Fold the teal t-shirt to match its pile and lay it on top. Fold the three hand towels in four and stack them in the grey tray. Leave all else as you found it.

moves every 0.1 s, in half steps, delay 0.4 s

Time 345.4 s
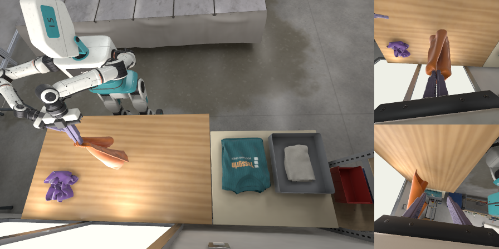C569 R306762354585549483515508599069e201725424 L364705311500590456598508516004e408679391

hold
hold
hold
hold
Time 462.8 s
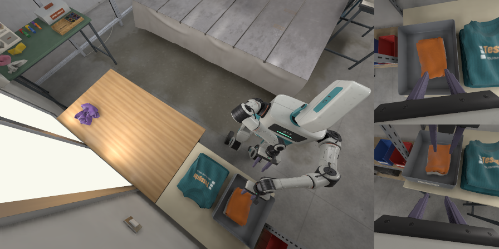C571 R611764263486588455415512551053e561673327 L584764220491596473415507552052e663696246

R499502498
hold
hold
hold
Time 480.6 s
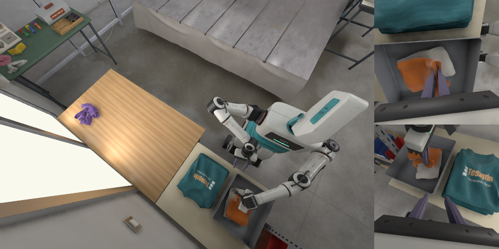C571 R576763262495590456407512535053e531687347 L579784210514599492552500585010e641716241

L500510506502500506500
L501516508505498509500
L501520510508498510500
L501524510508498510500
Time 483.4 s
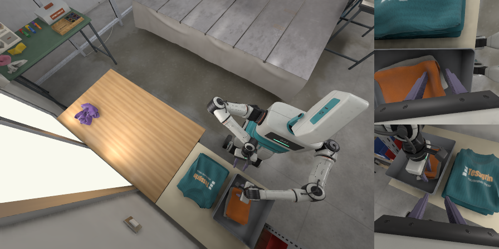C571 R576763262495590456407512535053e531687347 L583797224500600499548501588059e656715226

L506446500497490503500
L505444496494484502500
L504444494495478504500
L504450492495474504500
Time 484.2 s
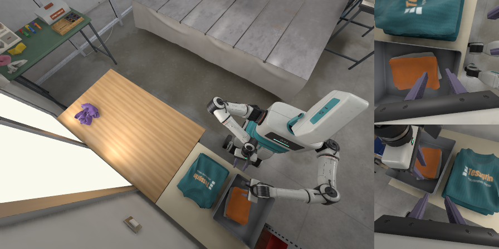C571 R576763262495590456407512535053e531687347 L586776225497600494531507595059e662702225

L499476490496472506500
L498480488496472508500
L498482486496470508500
L498486486496470508500
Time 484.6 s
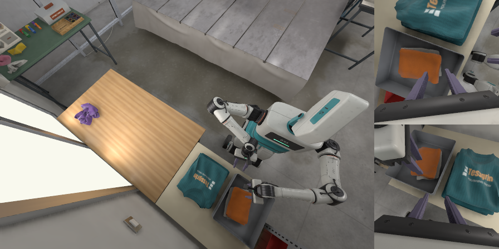C571 R576763262495590456407512535053e531687347 L586769223494599490508511599056e664697225

L497488484496470508497
L497490484499472509500
L497492484499472509500
L497494484499470509500
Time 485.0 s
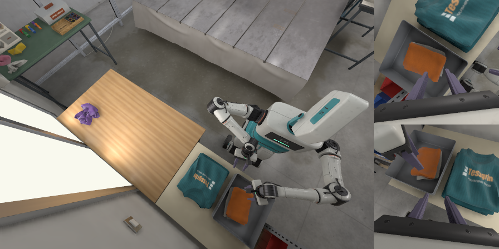C571 R576763262495590456407512535053e531687347 L585765220492599485485514598056e666694226

L495494485499472509500
L498496486498478507500
L500498487497484505500
L500498494499492503500
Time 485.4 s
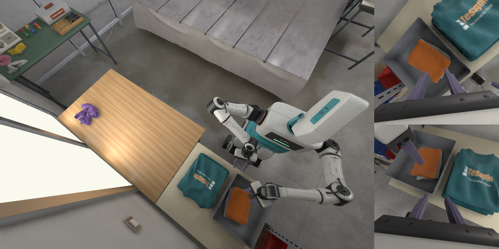C571 R576763262495590456407512535053e531687347 L584763217489598482462513592053e667692226

hold
hold
hold
hold
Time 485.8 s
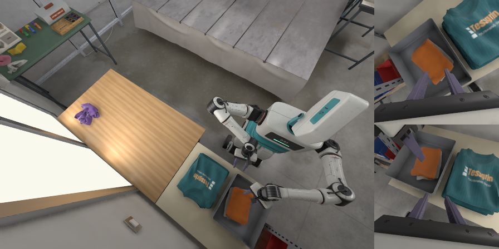C571 R576763262495590456407512535053e531687347 L584762214488597479451512586053e667692226

hold
hold
L501502502
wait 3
B495500500
B483500500
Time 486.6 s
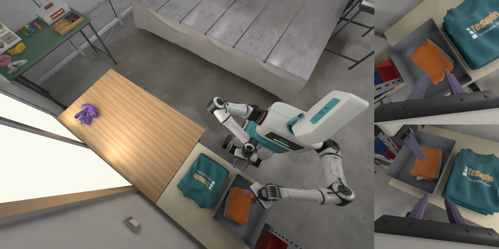C571 R576763262495590456407512535053e531687347 L584762215488597479451512586053e667692226

B468500500
B457500501
R501496504500500500500 B453500501
B457500500
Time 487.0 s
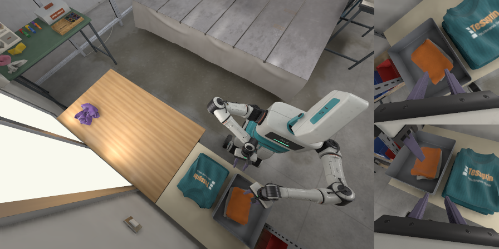C571 R577763264495590457407512535053e532687349 L585763217488597480451512586053e669692228

R499500498 B470500500
B487500500
B499500497
B502500492
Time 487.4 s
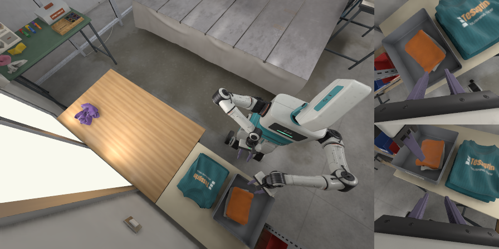C571 R587762281495590456407512535053e542687366 L596762234488597479451512586053e679692245

B501500485
B500500478
L499500503 B500500471
R498502501 B500500465
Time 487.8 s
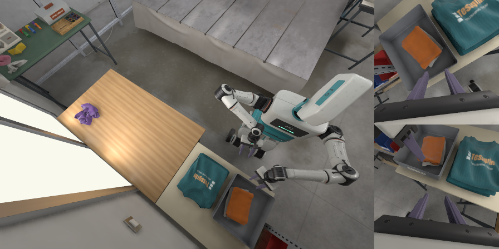C571 R589763284495590457407512536053e544687369 L597762237487597479451512586053e681692248

L498500501 B500500459
B499500454
B499500448
B500500443
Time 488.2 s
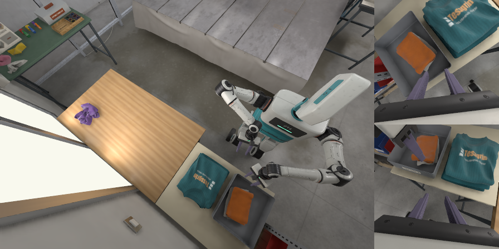C571 R583763291491590457411512544053e546687380 L587762244486597480459512590053e671692247

L498500501 B500500439
R498500501 L498500501 B500500434
B500500430
B500500427
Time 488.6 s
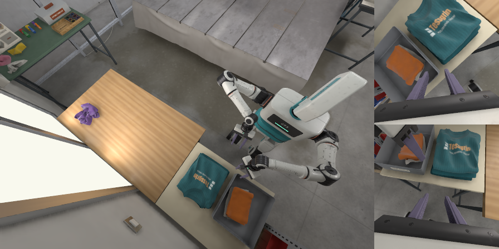C571 R575763306485590459419512557053e552687400 L571762259483597483474512596053e654692249

B500500424
B500500421
B500500419
B500500418
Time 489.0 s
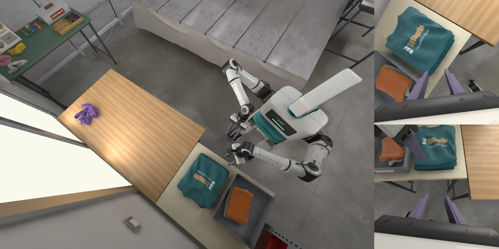C571 R567763328476590463433512573053e565688424 L553762282480597487495512599053e633692255

B500500417
B500500417
B500500417
B500500418
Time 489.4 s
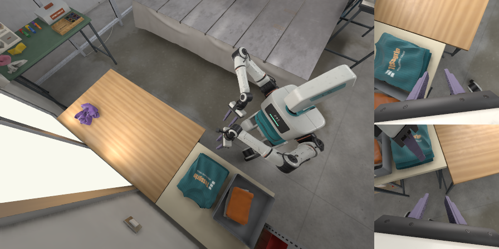C571 R564763354468590470453512587053e586688448 L540762313477597492519512597053e610692267

B500500419
B500500420
B500500422
B500500425
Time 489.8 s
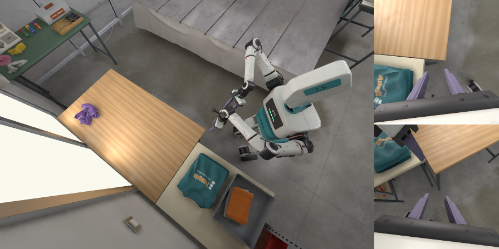C571 R568763381461590479477512596053e613688466 L534762347476597498543512589053e591692285

B500500429
B500500433
B500500437
B500500441
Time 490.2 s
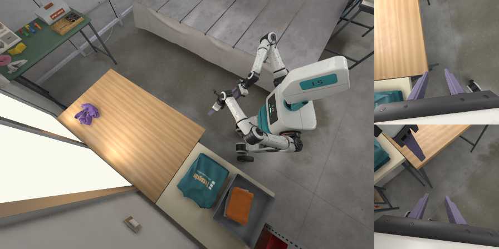C571 R578763404458590489500512599053e643688477 L537762380476597504563512576053e577692306

B500500446
B500500451
B500500456
R499500498 L499500498 B500500462
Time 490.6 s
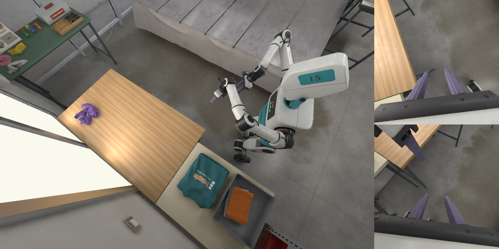C571 R589763420456590497518512598053e662688479 L544762403477597508576512564053e571692321

B500500469
B500500476
B500500482
B500500488
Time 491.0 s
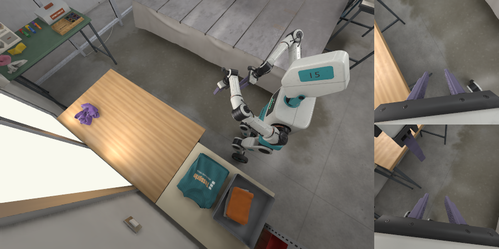C571 R600763431456590503532512594053e682688479 L553762421479597511584512552053e568692337

L499500498 B500500494
R497500499
hold
R500500500
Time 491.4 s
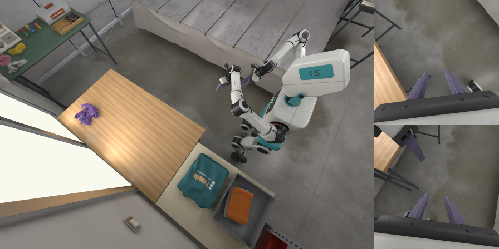C571 R606763436457590506539512591053e693687478 L559762429479597513588512546053e567692345

hold
hold
hold
hold
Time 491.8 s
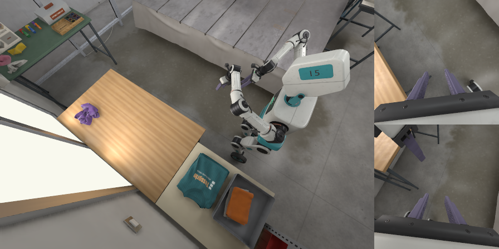C571 R606763436457590506539512591053e693687477 L559762429480597513588512546053e567692345

B503500500
B507500500
B512500500
B516500500
B520500500
B524500499
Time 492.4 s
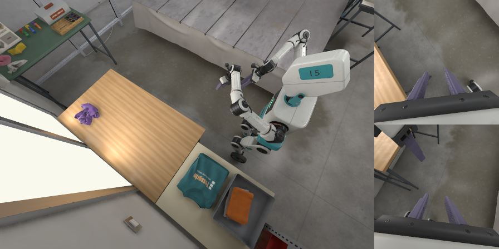C571 R605763436457590507539512591053e692687478 L558762430480597513588512546053e565692346

B528500499
B532500500
B536500500
B539500499
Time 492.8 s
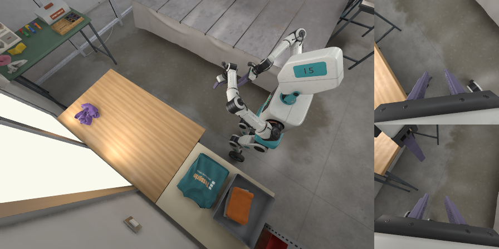C571 R599763440457590507539512591053e687687481 L552762434480597513588512546053e561692349

B543500499
B546500499
B549500500
B552500500
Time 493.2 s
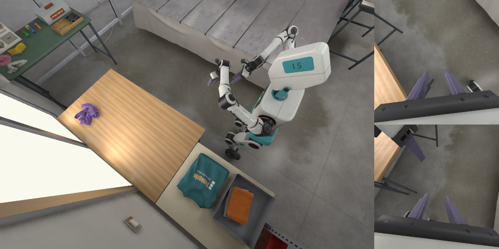C571 R585763450457590507539512591053e672687491 L538762443480597513588512546053e545692360

B556500499
B559500499
B561500499
B563500499
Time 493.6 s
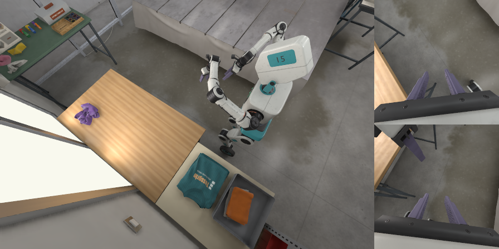C571 R570763460457590507539512591053e659687500 L522762454480597513588512546053e532692369

B565500499
B567500499
B569500499
B570500499
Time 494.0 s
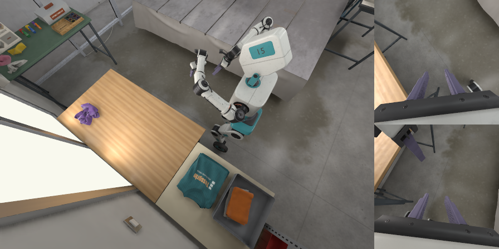C571 R545763477457590507540512591053e632687518 L498762471480597513588512545053e505692387

B571500499
B573500499
B574500499
B574500499
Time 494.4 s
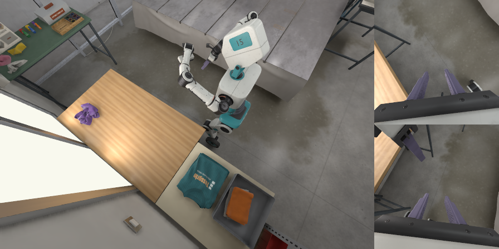C571 R523763492457590507540512591053e614687531 L476762486480597513588512545053e486692400

B574499499
B574499499
B574500499
B574500499
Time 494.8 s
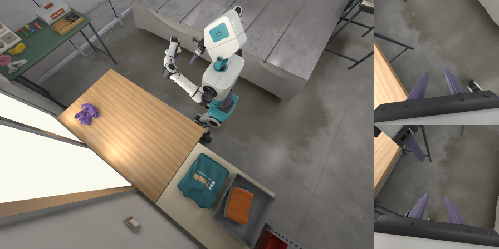C571 R497763510457590507540512591053e587687549 L449762504480597513589512545053e460692418

B574500499
B573500499
B571500499
B569500499
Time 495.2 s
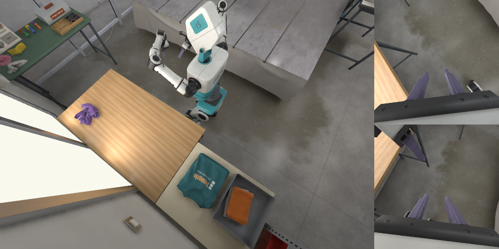C571 R466763532457590507540512591053e554687572 L419762526480597514589512544053e426692442

B568500499
B567500499
B565500499
B562500499
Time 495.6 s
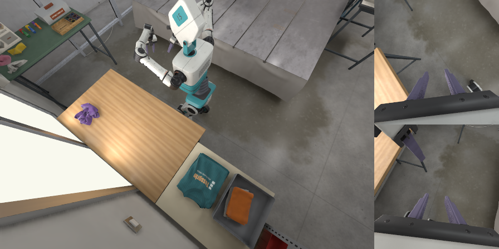C571 R444763548457590507541512591053e534687585 L396762542480597514589512544053e406692456

B559500499
B557500499
B555500499
B552500499
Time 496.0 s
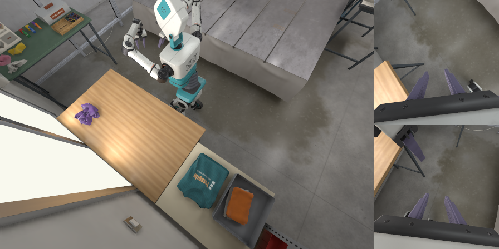C571 R417763566457590507541512590053e505687606 L370762561480597514589512544053e376692477

B548500499
B545500499
B541500500
B538500500
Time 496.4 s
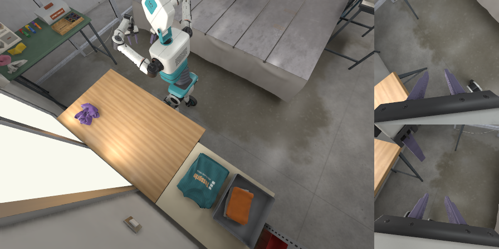C571 R397763581457590507541512590053e485687620 L350762575480597514589512544053e356692491

B534500500
B530500499
B526500499
B523500500
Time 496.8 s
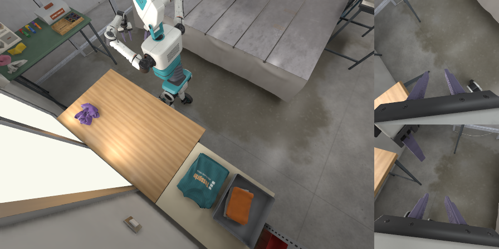C571 R382763591457590508541512590053e470687631 L335762586480597514589512544053e340692502

B519500500
B514500500
B510500500
B506500500
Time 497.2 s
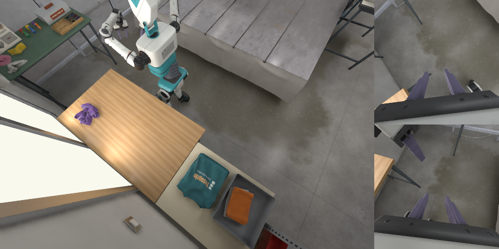C571 R373763598457590508542512590053e462687636 L326762592480597514589512543053e333692508

hold
B500500504
B500500511
B501500519
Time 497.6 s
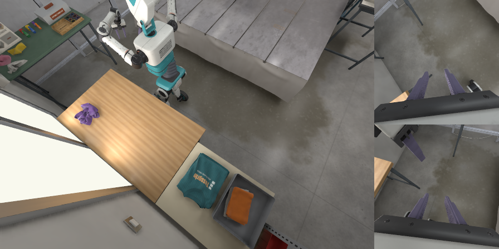C571 R369763601457590508541512590053e457687640 L321762596480597514589512543053e327692512

B502500525
L497500499 B503500531
R499500498 B503500538
B503500544
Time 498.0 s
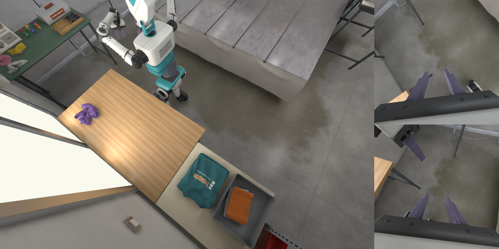C571 R367763600457590507539512591053e455687641 L319762593480597513588512545053e327692510

B503500550
B503500555
R498500501 B504500560
L499500498 B504500565
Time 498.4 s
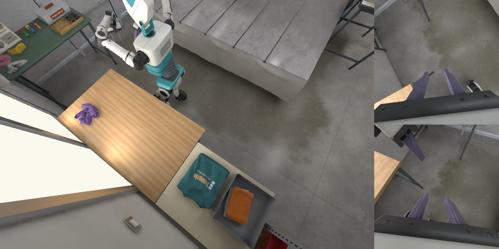C571 R356763592456590501528512595053e437687643 L309762580478597511582512556053e327692497

B505500569
B505501572
B505501576
R499500498 B505500579
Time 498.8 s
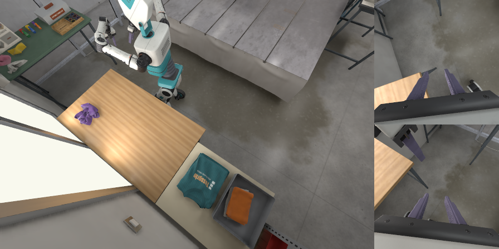C571 R341763578457590493510512599053e412687643 L298762557477597507571512570053e330692480

B505500580
B505500581
L502500499 B505501583
B505501584
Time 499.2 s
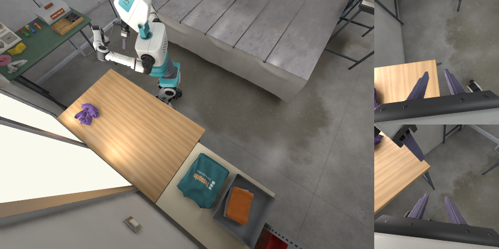C571 R329763559459590485490512599053e389687639 L290762530476597502555512583053e336692464

B505500583
B506500582
B506500580
B505501578
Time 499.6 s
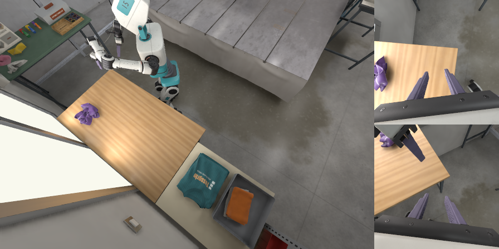C571 R318763530465590474463512592053e350687620 L290762491476597495530512595053e355692438

B504501576
B504500573
B505500570
B505500566
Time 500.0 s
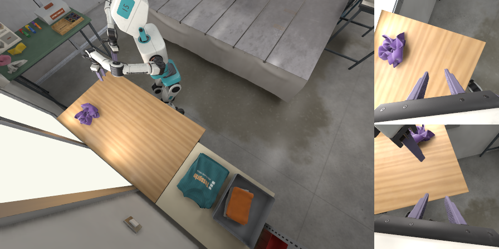C571 R316763506472590467444512582053e329687604 L296762462478597490508512599053e369692426

R500500500 B504500561
L500500500 B503500556
B503500550
B503500544
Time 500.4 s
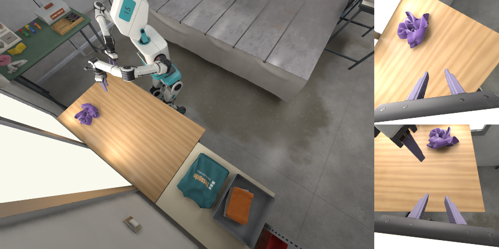C571 R319763482480590462427512567053e310687580 L310762435481597485486512598053e389692415

L498500501 B503500539
R501500502 B502500533
B502500526
B501500519
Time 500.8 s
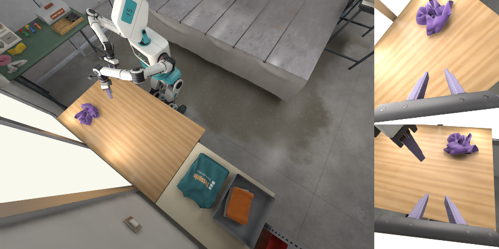C571 R325763463487590458416512553053e298687555 L325762415484597482469512594053e409692410

R498500501 B501500512
L499500503 B500500505
hold
hold
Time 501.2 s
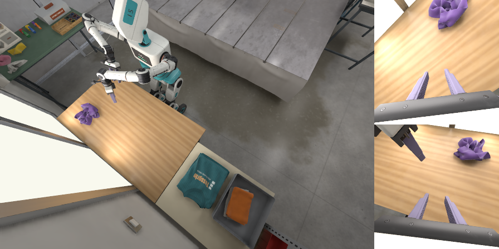C571 R329763455490590457412512546053e294687544 L332762407485597481461512591053e417692409

hold
R500500500
hold
hold
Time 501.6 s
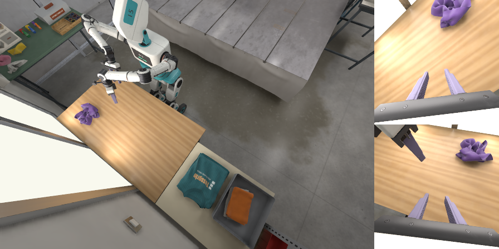C571 R330763454491590457411512545053e294687543 L333762406485597481460512591053e417692409

B503500499
B513500497
B525500495
B531500494
B524500495
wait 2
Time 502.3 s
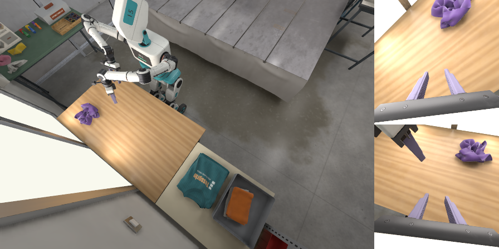C571 R328762452490590457412512545053e291687540 L331762405485597480460512591053e413692405

hold
hold
hold
hold
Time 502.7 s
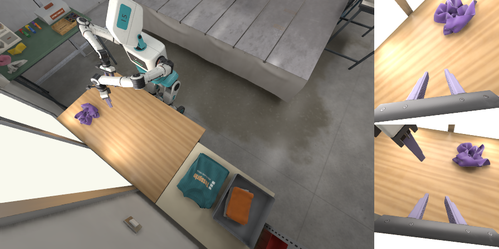C571 R321763446490590458412512546053e287687536 L324762398485597481461512591053e408692400

hold
hold
R484500495 L495502497499498503500
R463500489501502502500 L492502494497496505500
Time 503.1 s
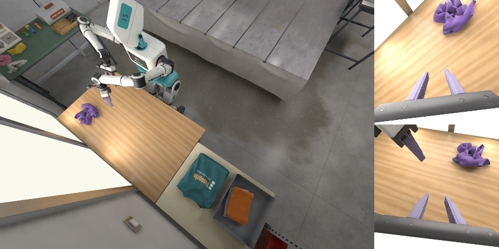C571 R322763446490590457412512546053e287687536 L324762399485597481461512591053e409692400

R441502481499502504500 L485504492498496507500
R429502475500502506500 L482504489497496509500
R422502475500504506500 L477506488496496512500
R422504473500504506500e497506497 L477508488497498511500
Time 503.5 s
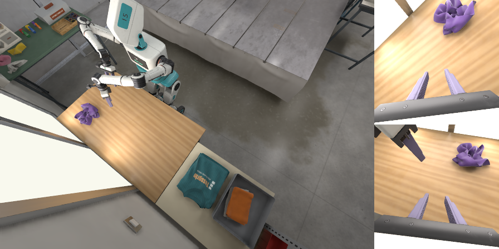C571 R319763446490590457412512546053e287689537 L324762399484597480460512591053e409692400

R422504473500504506500 L475510487497500511500
R423504471500504506500 L473512488497500511500
R423506471500504506500 L473514488497500511500
R423506471497504505500 L471514488499502511500
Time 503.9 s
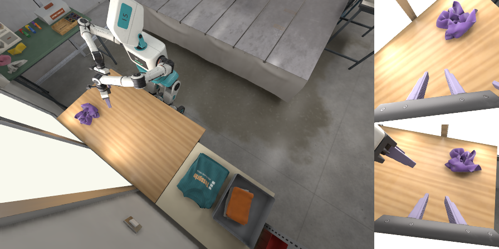C571 R306763441486590458413509548053e285691538 L320763397479595477457512590053e409692400

R424506468497504505500 L470512487500504513500
R424506468499504504500e500500473 L469514489500506513500
R426510467499506504500e499502471 L468518487499506511500
R428514467497506505500e498508467 L465518488499508511500
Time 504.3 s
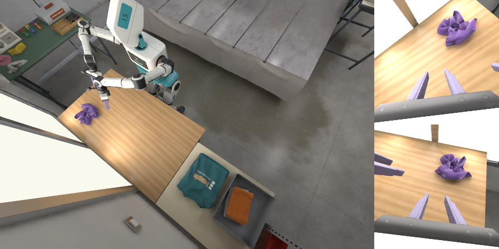C571 R289764435481589459414505550053e284693535 L315766394471592476456510589053e408695399

R428518467497504505500e497514465 L463520489501510510500
R428518467499504504500 L463522489501510510500
R430522466499506504500 L462524487501512510500
R432522465497506505500 L463524489501512510500
